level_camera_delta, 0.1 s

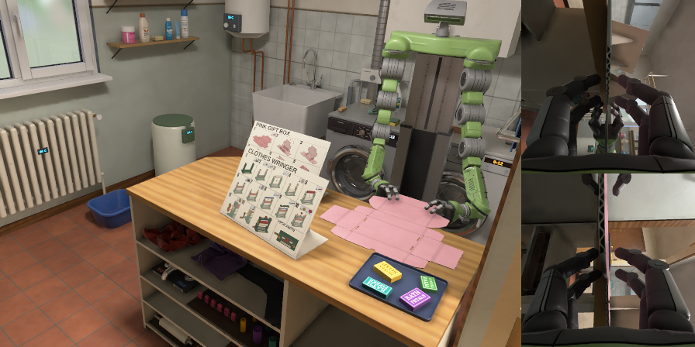R 624 886 1622, 14 0 -99, 0 -100 0, 22, tips 18 -20 146, 18 17 146, -18 18 146, -18 -18 146. L 754 887 1522, -97 0 -23, 0 -100 0, 22, tips 18 20 146, 18 -18 146, -18 -18 146, -18 18 146. Base. Camera 1739, 2 43 90, 100 -4 0

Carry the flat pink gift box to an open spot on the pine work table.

R500500501500500500504t500500500i500502500m500502501r500498501 L500500501500500500504t500500501i500498501m500498501r500502501 B500500500
